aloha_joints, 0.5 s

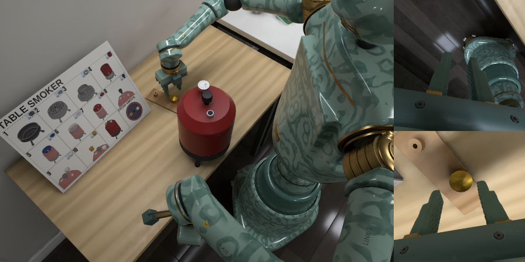R joints 71 44 -87 86 -133 89 74, 495 -268 878, 1 0 -100, -83 -56 -1, 47. L joints 116 62 -113 113 128 -100 73, 424 311 1074, -1 1 -100, -12 -99 -1, 22. Torso joints 386. Base. Camera 422 482 1812, -2 -51 -86, -100 2 1
[2.020, 1.080, -1.970, 1.969, 2.237, -1.746, 1.269, 0.20, 1.239, 0.773, -1.524, 1.504, -2.318, 1.553, 1.284, 0.43, 0.386, 0.000, 0.000, 0.000]

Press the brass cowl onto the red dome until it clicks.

[2.020, 1.080, -1.970, 1.969, 2.237, -1.747, 1.269, 0.20, 1.151, 0.727, -1.521, 1.409, -2.331, 1.454, 1.291, 0.43, 0.386, 0.000, 0.000, 0.000]
